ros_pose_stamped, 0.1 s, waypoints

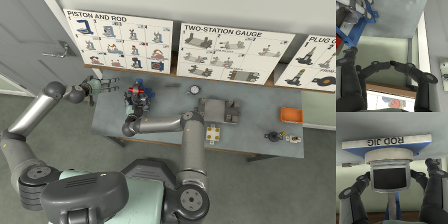R 562 59 56, 87 0 -50, 0 100 0, 77, tips 0 -52 145, 23 78 145, 0 43 145, -23 77 145. L 583 231 219, 62 -15 -77, 12 99 -9, 7, tips 0 14 129, 23 -79 145, 0 -10 131, -23 -79 144. Base. Camera 156 -157 1307, 27 3 -96, 12 -99 0
right_pose: {position: {x: 0.5618, y: 0.0593, z: 0.0562}, orientation: {x: 0.000, y: 0.865, z: -0.003, w: 0.502}}
right_gripper: {position: 0.0770}
right_thumb: {thumb_x: 0.0000, thumb_y: -0.0521, thumb_z: 0.1448}
right_index: {index_x: 0.0230, index_y: 0.0778, index_z: 0.1453}
right_middle: {middle_x: 0.0000, middle_y: 0.0426, middle_z: 0.1445}
right_ring: {ring_x: -0.0230, ring_y: 0.0773, ring_z: 0.1452}
left_pose: {position: {x: 0.5826, y: 0.2311, z: 0.2192}, orientation: {x: 0.043, y: 0.939, z: -0.065, w: 0.334}}
left_gripper: {position: 0.0066}
left_thumb: {thumb_x: 0.0000, thumb_y: 0.0141, thumb_z: 0.1287}
left_index: {index_x: 0.0230, index_y: -0.0795, index_z: 0.1445}
left_middle: {middle_x: 0.0000, middle_y: -0.0102, middle_z: 0.1311}
left_ring: {ring_x: -0.0230, ring_y: -0.0795, ring_z: 0.1440}
base: {forward: 0.0000, left: 0.0000, turn_left: 0.000}

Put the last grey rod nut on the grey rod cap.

right_pose: {position: {x: 0.5612, y: 0.0595, z: 0.0570}, orientation: {x: 0.000, y: 0.865, z: -0.002, w: 0.502}}
right_gripper: {position: 0.0629}
right_thumb: {thumb_x: 0.0000, thumb_y: -0.0377, thumb_z: 0.1442}
right_index: {index_x: 0.0230, index_y: 0.0784, index_z: 0.1450}
right_middle: {middle_x: 0.0000, middle_y: 0.0225, middle_z: 0.1406}
right_ring: {ring_x: -0.0230, ring_y: 0.0780, ring_z: 0.1453}
left_pose: {position: {x: 0.5565, y: 0.1935, z: 0.2548}, orientation: {x: 0.057, y: 0.919, z: -0.084, w: 0.380}}
left_gripper: {position: 0.0000}
left_thumb: {thumb_x: 0.0000, thumb_y: 0.0071, thumb_z: 0.1247}
left_index: {index_x: 0.0230, index_y: -0.0782, index_z: 0.1450}
left_middle: {middle_x: 0.0000, middle_y: -0.0002, middle_z: 0.1251}
left_ring: {ring_x: -0.0230, ring_y: -0.0775, ring_z: 0.1450}
base: {forward: 0.0000, left: -0.0002, turn_left: -0.001}
